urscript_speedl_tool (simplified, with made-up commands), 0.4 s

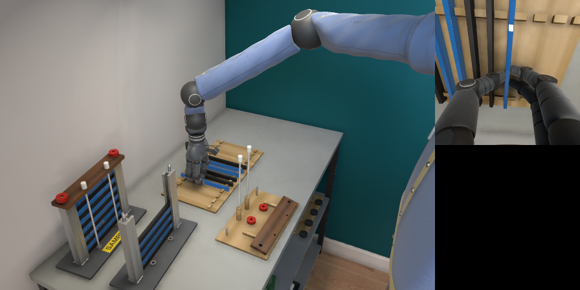R -86 876 1201, 1 100 2, -47 3 -88, 3, tips 0 -13 176, 15 12 178, -15 12 178. Base. Camera 907, -1 52 86, 100 2 0

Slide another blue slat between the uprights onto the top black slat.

speedl(in_tool([0.001, -0.001, -0.037, 0.00, 0.00, 0.00]), a=5)
rq_move(255)
set_thumb([0.000, 0.000, 0.000])
set_index([0.000, 0.000, 0.000])
set_middle([0.000, 0.000, 0.000])
set_base([0.000, 0.000, 0.000])
